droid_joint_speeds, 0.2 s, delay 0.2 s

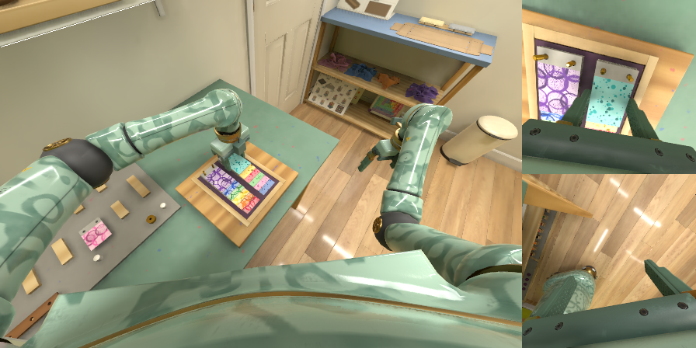R joints 29 14 26 92 113 160 82, 439 -457 15, 0 0 -100, 0 -100 0, 110. L joints 74 16 -80 87 103 -112 150, 487 42 60, 0 0 -100, 71 -71 0, 57. Torso joints 311. Base. Camera 144 -8 531, 51 -6 -86, -11 -99 0

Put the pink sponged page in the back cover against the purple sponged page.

[0.00, 0.00, 0.00, 0.00, 0.00, 0.00, 0.00, 0.00, 0.00, 0.00, 0.00, 0.00, 0.00, 0.00, 0.00, 0.35, 0.000, 0.000, 0.000, 0.00]
